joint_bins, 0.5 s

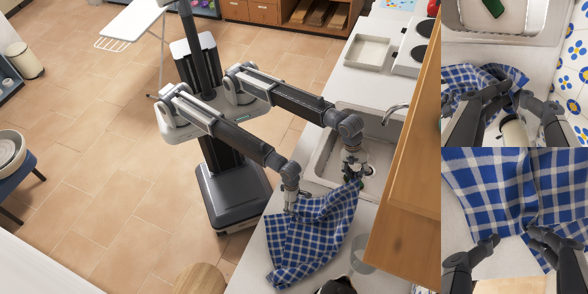R joints -30 90 265 -4 -85 71, 671 168 951, 10 -2 -99, 75 -66 9, 44, tips 0 -31 145, 12 29 146, -12 30 146. L joints 18 106 269 0 -91 -154, 740 399 1155, 25 8 -96, 68 69 24, 0, tips 0 4 144, 12 -10 145, -12 -8 146. Torso joints 689. Camera 1329 -107 2336, -62 4 -78, 28 94 -17

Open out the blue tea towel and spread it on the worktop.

125 124 132 139 129 109 89 128 128 128 128 128 128 128 128 128 128 128 128 128 128 128 0 128 128 128 128 128 128 128 128 128 128
